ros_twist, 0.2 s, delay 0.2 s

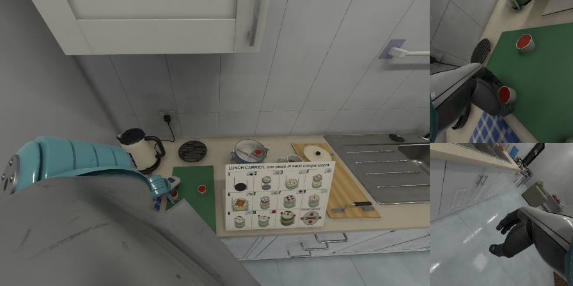R 425 -607 111, 0 0 -100, 86 -50 0, 38, tips 15 20 124, 24 73 125, 7 73 125. L 182 445 36, -17 8 -98, -87 -47 12, 31, tips 15 -15 124, 15 -80 125, 6 -43 74. Base. Head 46 45. Camera 82 58 722, 50 51 -70, 72 -70 0

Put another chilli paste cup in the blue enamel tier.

right_twist: {linear: {x: 0.000, y: 0.000, z: 0.000}, angular: {x: 0.00, y: 0.00, z: 0.00}}
right_gripper: {position: 0.038}
right_thumb: {thumb_x: 0.000, thumb_y: 0.000, thumb_z: 0.000}
right_index: {index_x: 0.000, index_y: 0.000, index_z: 0.000}
right_middle: {middle_x: 0.000, middle_y: 0.000, middle_z: 0.000}
left_twist: {linear: {x: 0.000, y: 0.000, z: 0.000}, angular: {x: 0.00, y: 0.00, z: 0.00}}
left_gripper: {position: 0.022}
left_thumb: {thumb_x: 0.000, thumb_y: -0.009, thumb_z: 0.000}
left_index: {index_x: 0.000, index_y: 0.015, index_z: 0.000}
left_middle: {middle_x: 0.000, middle_y: 0.000, middle_z: 0.000}
cmd_vel: {linear: {x: 0.000, y: 0.000}, angular: {z: 0.00}}
head: {pan: 0.00, tilt: 0.00}
